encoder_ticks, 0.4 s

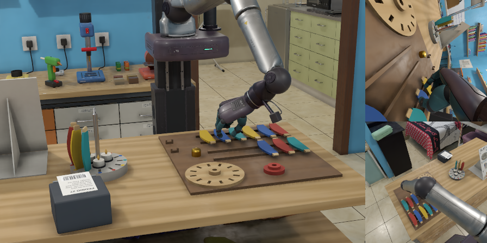R joints -20 77 -10 56 -19 87 100, 537 44 44, -56 -1 -83, 1 -100 0, 14, tips 15 26 124, 15 68 126, 6 43 74, -10 40 66, -21 39 59. Torso joints 830. Base. Camera 1966 -395 561, -93 20 -30, 21 98 -3
1817,2928,1930,2685,1837,3033,3188,14,15,26,124,15,68,126,6,43,74,-10,40,66,-21,39,59,830,0,0,2048

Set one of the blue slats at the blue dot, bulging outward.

1826,2952,1948,2669,1823,3026,3202,14,15,26,124,14,68,126,6,43,73,-10,40,66,-21,39,60,828,0,0,2048
